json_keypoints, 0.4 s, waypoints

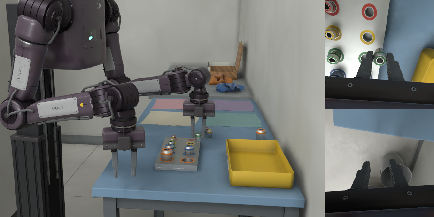R 342 -301 74, 0 1 -100, 93 37 0, 35. L 471 122 65, 0 0 -100, 99 17 0, 25. Base. Camera 697 -1256 493, -25 94 -23, 97 25 0
{"right": {"points": [341.9, -302.0, 194.4, 316.1, -311.4, 74.4, 367.6, -291.0, 74.5]}, "left": {"points": [470.6, 122.1, 184.9, 492.7, 125.9, 64.9, 448.7, 118.4, 64.9]}, "base": [0.0, 0.0, 0.000]}

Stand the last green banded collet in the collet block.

{"right": {"points": [342.1, -302.3, 194.3, 316.3, -311.6, 74.2, 367.8, -291.2, 74.4]}, "left": {"points": [445.9, 91.4, 178.7, 463.2, 94.1, 58.7, 427.9, 88.1, 58.8]}}
